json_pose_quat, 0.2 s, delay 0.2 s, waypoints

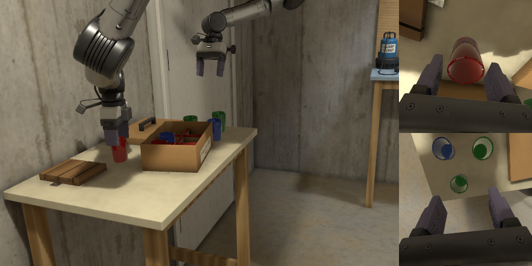R 270 -274 214, 0 31 -95, 100 2 0, 65. L 417 93 72, 1 0 -100, 23 -97 0, 65. Base. Camera -323 1009 426, 43 -85 -29, -90 -44 -5
{"right": {"position": [0.270, -0.274, 0.214], "rotation": [0.112, -0.690, -0.706, -0.112], "gripper": 0.065}, "left": {"position": [0.417, 0.093, 0.072], "rotation": [0.001, -0.993, -0.118, -0.003], "gripper": 0.065}, "base": [0.000, 0.000, 0.000]}

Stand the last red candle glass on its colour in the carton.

{"left": {"position": [0.416, 0.093, 0.072], "rotation": [0.002, -0.994, -0.113, 0.000], "gripper": 0.047}}
